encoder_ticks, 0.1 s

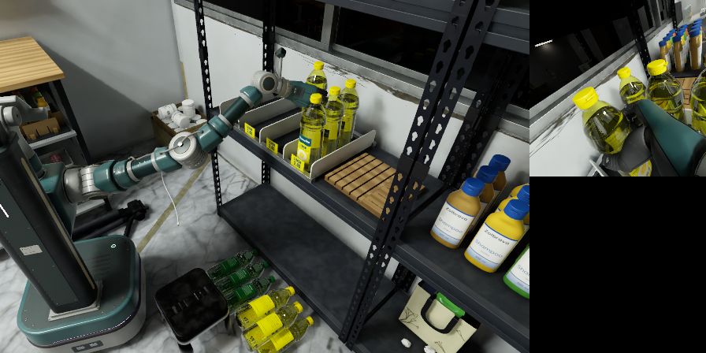R joints 38 115 -11 35 -122 57 -90, 108 -946 843, 60 -64 -47, -73 -68 -1, 60, tips 16 9 125, 20 84 125, 4 84 125, -14 81 121, -28 82 109. Torso joints 138. Base. Camera -890 -469 1360, 74 -22 -64, -27 -96 1
2484,3356,1920,2441,655,2698,1020,60,16,9,125,20,84,125,4,84,125,-14,81,121,-28,82,109,138,0,0,2048

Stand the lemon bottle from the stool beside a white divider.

2454,3349,1934,2415,666,2678,1019,46,20,45,118,21,64,123,5,74,123,-14,77,121,-28,82,109,139,0,0,2048
